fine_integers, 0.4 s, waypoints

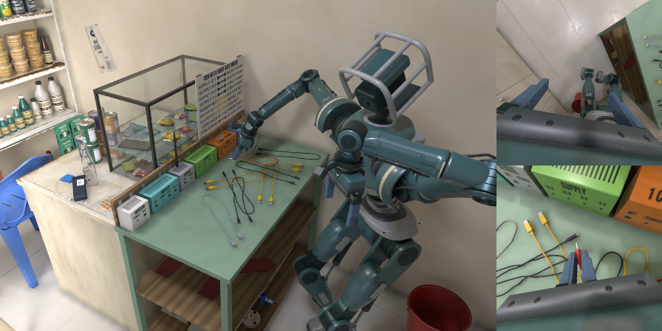R 377 -530 870, 42 -9 -90, -23 -97 -1, 10. L 307 281 1174, 0 0 -100, 0 -100 0, 110. Base. Camera 770 980 1800, -25 -81 -53, -96 28 2
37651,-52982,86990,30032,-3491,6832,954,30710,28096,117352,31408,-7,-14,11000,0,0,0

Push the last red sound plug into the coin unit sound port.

30630,-64742,85031,27175,-10712,6142,0,30727,28069,117411,31417,-15,-4,11000,7,-14,4
